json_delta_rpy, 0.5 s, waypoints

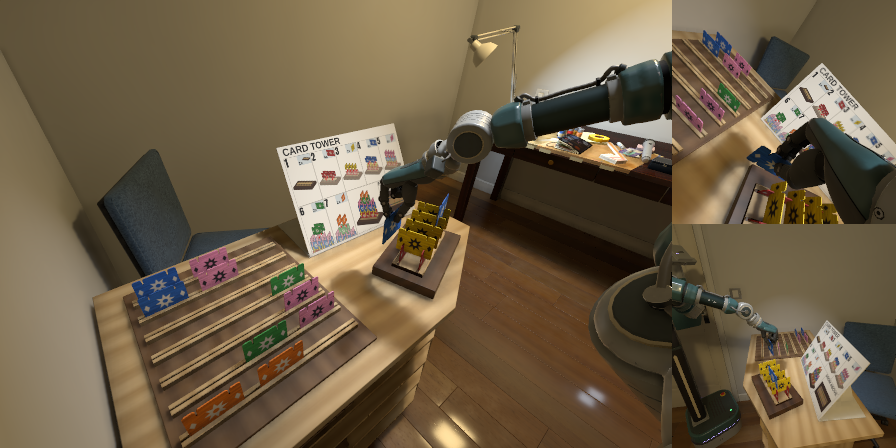R 328 -531 194, 3 -1 -100, 96 -26 3, 0, tips 15 39 124, 23 51 125, 6 52 125, -10 43 56, -22 42 51. Base. Camera 253 30 544, 29 -78 -56, -93 -36 2

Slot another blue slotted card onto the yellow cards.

{"arm": {"position": {"x": -74.4, "y": -63.8, "z": 5.7}, "rotation": {"roll": 0.0, "pitch": -0.1, "yaw": 4.5}, "thumb": {"thumb_x": 1.2, "thumb_y": 11.4, "thumb_z": -3.8}, "index": {"index_x": -1.6, "index_y": -6.4, "index_z": -2.6}, "middle": {"middle_x": -0.4, "middle_y": -5.7, "middle_z": -2.9}, "ring": {"ring_x": -0.5, "ring_y": -0.5, "ring_z": 0.6}, "little": {"little_x": 0.7, "little_y": -0.8, "little_z": 0.6}}, "base": {"forward": -0.1, "left": -0.1, "turn_left": 0.0}}
